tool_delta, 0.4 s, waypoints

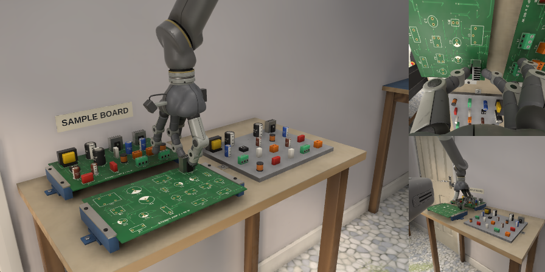R -51 338 806, 2 100 -2, -61 3 79, 24, tips 0 -27 175, 30 95 176, 0 20 178, -30 95 176. Base. Camera 404, -1 34 94, 100 2 0

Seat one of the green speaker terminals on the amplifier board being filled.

R475493470500500500502t500501500i500523487m500503500r500523487 B500500500
